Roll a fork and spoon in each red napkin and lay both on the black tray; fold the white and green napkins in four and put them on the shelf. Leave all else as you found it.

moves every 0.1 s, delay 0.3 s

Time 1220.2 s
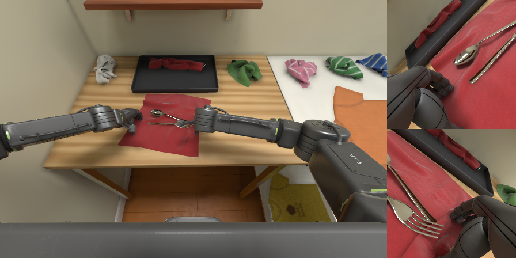C557 R505643349490599504508497600069t512498605i518580605m504580605r490581602l477582589e579590298 L442643347504600502483502401063t512498604i518423605m504423605r490422602l477424591e385568277 E500557

R508502498 Lt503500500
R512503497
R514502497t498500500 L501501499
R517503497
R517503497t496500501
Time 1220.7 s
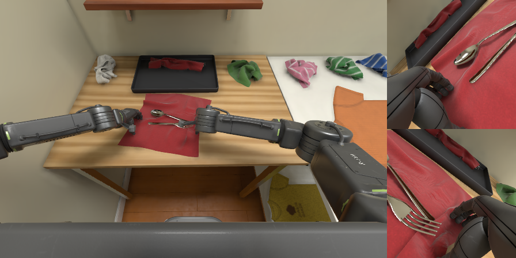C557 R506643349490599504508496600070t516498604i518580605m504580605r490581602l477582589e580590297 L442643347504600502483502401063t512498604i518423605m504423605r490422602l477424591e386568277 E500557

R517503497t495501501
R517503497t494501501
R516504498t493502500 L501502499t502499501
R514504499t492503500
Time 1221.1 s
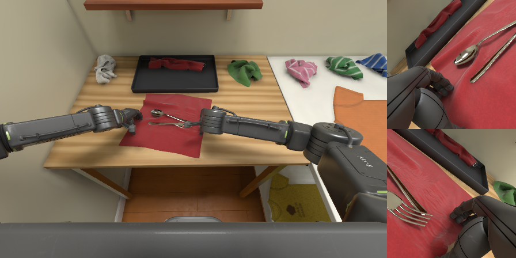C557 R512643348490599504508497600071t517496604i518580605m504580605r490581602l477582589e585589295 L442643347504600502483503401063t513499604i518423605m504423605r490422602l477424591e386568277 E500557

R512504500t491504500 L501501498501499500500
R511503502501498499500 L502502497501498500500
R510503505501496499500t490505500 L504502495501496500500t499499500
R509503507501495500500t489505500 L505502493501495500500t498500500
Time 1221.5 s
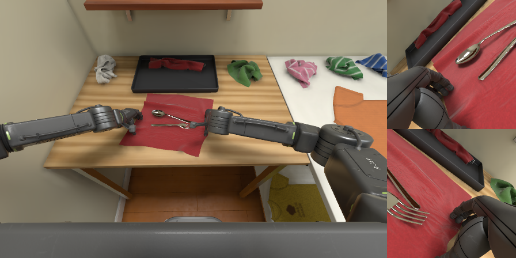C557 R516643348490599504508497600072t517496604i518580605m504581605r490581602l477582589e589589294 L442643347504600502483503401063t515498605i518423605m504423605r490422602l477424591e386568277 E500557

R509503509501494500500t488506500m499500500 L506502492501494500500t497500500
R509503510502494500500t488507500 L507502491501494500500t496501500
R509503511502493499500 L507502491501493501500t495501500
R508503510502493499500t489508500 L507502490501493501500t494502499
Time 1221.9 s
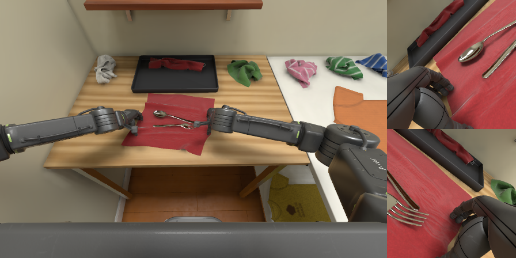C557 R518643349489599504504497600072t516495604i518580605m504580605r490581602l477582589e590588293 L443643346504600502488503401061t516497605i518423605m504423605r490422602l477423591e386568277 E500557

R508503510501493499500 L506502491501494500500t493502499
R507503509501494500500t489508500 L506502492501495500500t493503499
R507502508502495500500t489509499 L504502493501496500500t493504499
R506502506502496500500t488509499 L503502494501497501500t493504499
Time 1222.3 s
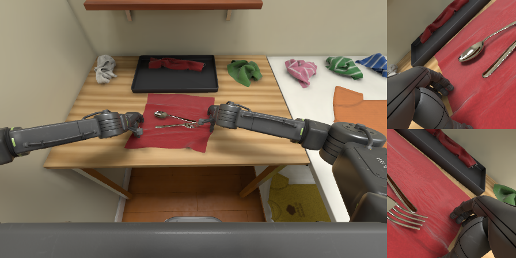C557 R520643353489599504497496600072t514496604i518580605m503580605r490581602l477582589e592586293 L445643343504600503496503400060t516496605i518423605m504423605r490422602l477423591e386570277 E500557

L502502496t493504499
Rt491507500 Lt493504499
Rt492506500 L500502499500500500500
Rt493506500 Lt493504499
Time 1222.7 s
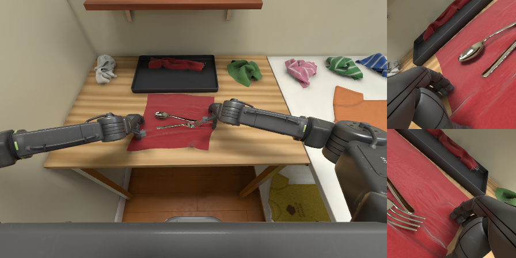C557 R521643355489599503491496600068t510499604i518580605m503580605r490581602l477582589e593584293 L447643341503600504501504400061t514497604i518423605m504423605r490422602l477423591e386572277 E500557

R502503500t493505500 Lt493504500
hold
Rt494505500 Ll500499500
R502501500 L499500499t494504499
